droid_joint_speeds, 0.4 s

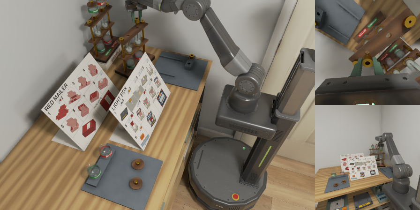R joints 10 54 30 -5 89 39, 741 -210 316, 9 -10 -99, 76 65 0, 29. Torso joints 534. Base. Camera 162 1042 1165, 22 -61 -76, -94 -34 0

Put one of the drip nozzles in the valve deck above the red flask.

[0.00, 0.01, 0.06, 0.00, -0.06, 0.01, 1.00, 0.000, 0.000, 0.000, 0.000]
